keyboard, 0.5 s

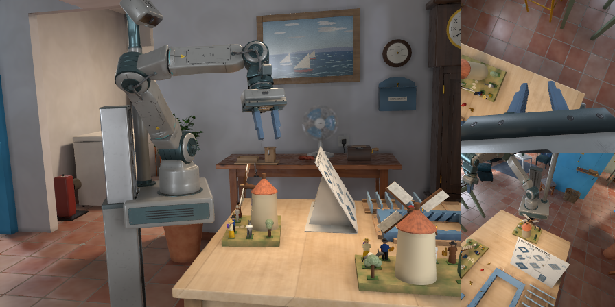R 95 126 1135, 10 91 -40, -97 0 -24, 35. Base. Camera 1347, -1 15 99, 100 4 0

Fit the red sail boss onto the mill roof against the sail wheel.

> d26 f20 w13 q3 x3 B 0 0 -0.1
